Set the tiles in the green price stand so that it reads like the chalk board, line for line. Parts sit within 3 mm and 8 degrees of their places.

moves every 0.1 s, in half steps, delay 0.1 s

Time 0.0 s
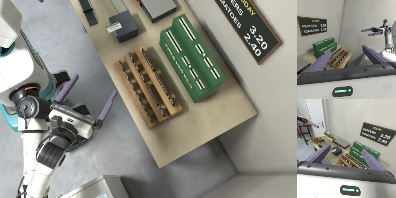C575 R454717320537531588592503461128e397756229 L413722410574520436444465424128e330768485

hold
R500494500 L500494500
R500482500e500482500 L500482500e500482500
R500468500e497466499 L500468500e497468499
R500456500e500456500 L500456500e500456500
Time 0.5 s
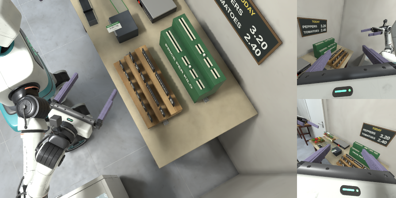C575 R454713320537531588592503461128e397752229 L413717410574519436444465425128e331764485

R500448500e507452501 L500448500e505450502
R500450500e504454500 L500450500e505452502
R500458500e502460499 L500458500e503458501
R500466500e500466500 L500466500e500466500
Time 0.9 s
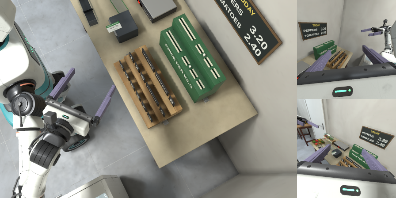C575 R454702320537531588592503461128e398742229 L413707410574520436444465424128e331754486

R500466500e500466500 L500468500e499468498
R500466500e496464500 L500468500e495466498
R500476500e488470499 L499476498e490472498
L500490500
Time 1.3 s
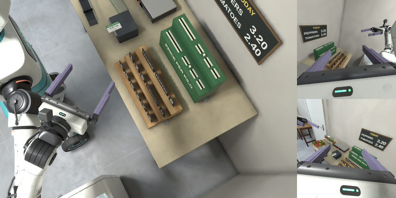C575 R454696320537531588592503461128e398736229 L413700410574520436444465425128e331748486

hold
hold
hold
hold
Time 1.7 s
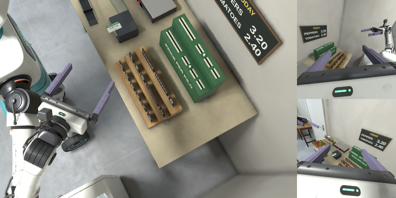C575 R454695320537531588592503461128e397734229 L413700410574520436444465424128e330746485

B500500499
B502500490
B506500475
L502500499 B511500460
R502500499 L504500498 B514499447
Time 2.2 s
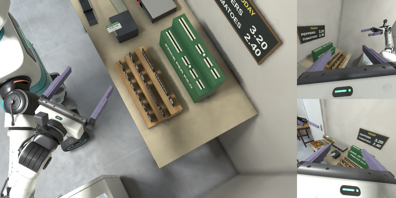C575 R454695314543531585589503454128e390734228 L419700407570519431439465429128e342746488

B516499438
B516499433
R499500498 B516499432
B516499435
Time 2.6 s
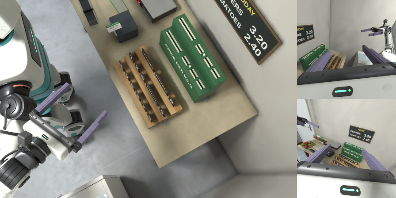C575 R451695297559531575578503437128e371735225 L436700395555520419426465442128e376746489

B514499443
B511499455
B508500469
B504500485
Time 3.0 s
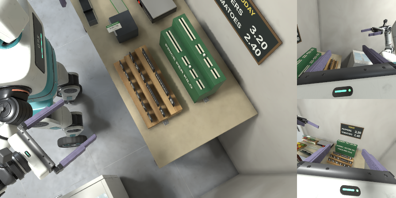C575 R446695285569531565568503427128e357735226 L446700384542520411419465453128e400746487

R502500504 L497500504
hold
hold
hold
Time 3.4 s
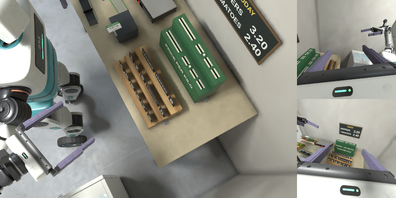C575 R446695285569531565568503426128e357734225 L445700384542520411418465454128e401746486

R513510509500496500493
R525522519503492501500
R539534528504488503500
R548540534504486503500
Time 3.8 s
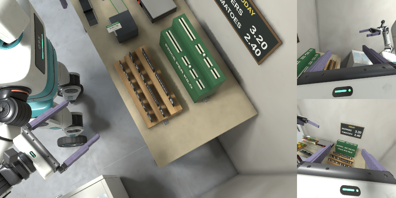C575 R451700288565531569572504431121e359734225 L446700384542520411418465454128e401746486

R557550541504484500500
R560556544506484499500
R563560544506484499500
R564562546506486499500
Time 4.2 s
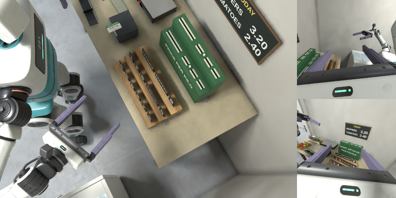C575 R465712298556528578580507441121e367733222 L446700384542520411418465454128e401746486

R561564545506488499500
R558566544507490496500
R557566543507492496500
R557568543505492497500
